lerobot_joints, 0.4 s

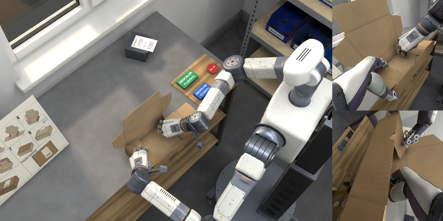R joints 60 -8 -92 87 13 -78 31, 484 197 820, 47 -29 -83, 54 84 1, 0, tips 15 42 122, 22 53 124, 4 54 123, -12 54 120, -27 53 109. L joints -6 58 13 99 101 -72 -35, 447 386 872, -6 -36 -93, -79 59 -18, 86, tips 16 4 125, 22 -97 125, 4 -98 125, -12 -102 121, -27 -95 107. Torso joints 660. Base. Camera 7 929 2538, 27 -41 -87, -82 -57 1
{"right_j1.pos": 60.4, "right_j2.pos": -7.8, "right_j3.pos": -92.1, "right_j4.pos": 87.0, "right_j5.pos": 13.1, "right_j6.pos": -78.4, "right_j7.pos": 31.2, "right_grip.pos": 0, "right_thumb_x.pos": 14.9, "right_thumb_y.pos": 42.1, "right_thumb_z.pos": 121.6, "right_index_x.pos": 21.8, "right_index_y.pos": 53.4, "right_index_z.pos": 123.9, "right_middle_x.pos": 4.0, "right_middle_y.pos": 53.6, "right_middle_z.pos": 123.2, "right_ring_x.pos": -12.2, "right_ring_y.pos": 53.7, "right_ring_z.pos": 120.2, "right_little_x.pos": -27.2, "right_little_y.pos": 53.1, "right_little_z.pos": 109.3, "left_j1.pos": -5.6, "left_j2.pos": 57.9, "left_j3.pos": 13.2, "left_j4.pos": 98.6, "left_j5.pos": 101.2, "left_j6.pos": -72.1, "left_j7.pos": -34.9, "left_grip.pos": 90, "left_thumb_x.pos": 15.8, "left_thumb_y.pos": 3.9, "left_thumb_z.pos": 124.7, "left_index_x.pos": 21.5, "left_index_y.pos": -97.3, "left_index_z.pos": 125.4, "left_middle_x.pos": 4.1, "left_middle_y.pos": -97.6, "left_middle_z.pos": 125.2, "left_ring_x.pos": -12.0, "left_ring_y.pos": -102.0, "left_ring_z.pos": 121.0, "left_little_x.pos": -27.3, "left_little_y.pos": -95.3, "left_little_z.pos": 106.8, "t1.pos": 659.7, "forward.pos": 0.0, "left.pos": 0.0, "turn_left.pos": 0.0}

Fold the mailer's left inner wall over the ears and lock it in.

{"right_j1.pos": 59.6, "right_j2.pos": -7.8, "right_j3.pos": -92.6, "right_j4.pos": 85.1, "right_j5.pos": 14.1, "right_j6.pos": -77.0, "right_j7.pos": 30.8, "right_grip.pos": 0, "right_thumb_x.pos": 19.8, "right_thumb_y.pos": 73.0, "right_thumb_z.pos": 104.2, "right_index_x.pos": 19.3, "right_index_y.pos": 35.6, "right_index_z.pos": 115.2, "right_middle_x.pos": 4.5, "right_middle_y.pos": 46.2, "right_middle_z.pos": 119.7, "right_ring_x.pos": -12.0, "right_ring_y.pos": 52.3, "right_ring_z.pos": 119.6, "right_little_x.pos": -27.2, "right_little_y.pos": 52.3, "right_little_z.pos": 109.0, "left_j1.pos": 8.0, "left_j2.pos": 60.2, "left_j3.pos": 1.1, "left_j4.pos": 90.4, "left_j5.pos": 102.4, "left_j6.pos": -83.7, "left_j7.pos": -47.9, "left_grip.pos": 71, "left_thumb_x.pos": 15.4, "left_thumb_y.pos": -16.0, "left_thumb_z.pos": 126.5, "left_index_x.pos": 20.8, "left_index_y.pos": -88.0, "left_index_z.pos": 127.4, "left_middle_x.pos": 4.1, "left_middle_y.pos": -92.6, "left_middle_z.pos": 125.2, "left_ring_x.pos": -12.7, "left_ring_y.pos": -93.3, "left_ring_z.pos": 121.7, "left_little_x.pos": -27.3, "left_little_y.pos": -95.4, "left_little_z.pos": 107.3, "t1.pos": 658.5, "forward.pos": 0.0, "left.pos": 0.0, "turn_left.pos": 0.0}
